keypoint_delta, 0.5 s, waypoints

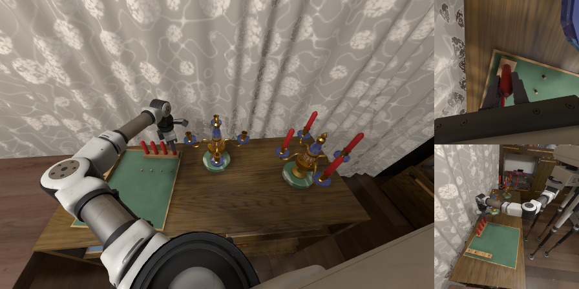R -222 581 532, 1 100 0, 47 -1 -88, 19. Base. Camera 1444, 0 73 69, 100 0 0

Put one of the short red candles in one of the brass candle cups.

R505431502501501497497501504 B500500500
